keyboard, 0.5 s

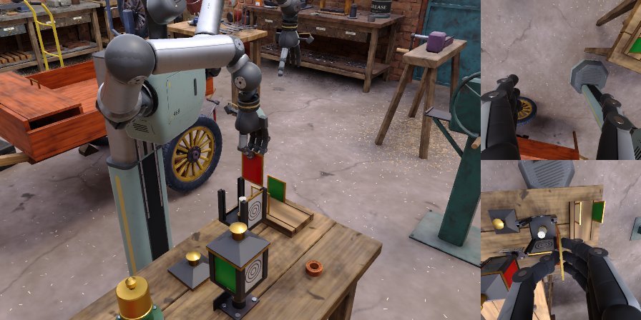R 31 556 1018, 7 99 9, 65 -11 75, 0, tips 0 -9 145, 23 7 147, 0 8 146, -23 7 147. L 184 474 1581, 0 100 0, -43 0 -90, 126, tips 0 76 145, 23 -74 147, 0 -74 147, -23 -74 147. Base. Camera 870, 0 50 87, 100 1 0

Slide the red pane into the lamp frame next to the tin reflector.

R> f7
